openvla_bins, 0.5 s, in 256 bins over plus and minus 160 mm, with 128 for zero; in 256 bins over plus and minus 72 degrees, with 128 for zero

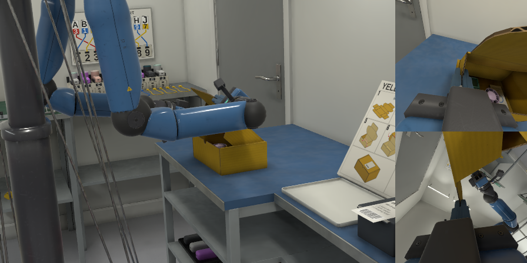R 61 -91 1687, -36 -20 91, -62 78 -7, 2. L 27 -40 1911, 90 17 40, 37 18 -91, 7. Base. Camera 534, -6 -97 -23

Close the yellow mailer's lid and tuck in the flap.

127 130 128 129 130 123 1 92 118 127 131 123 132 88 128 128 128
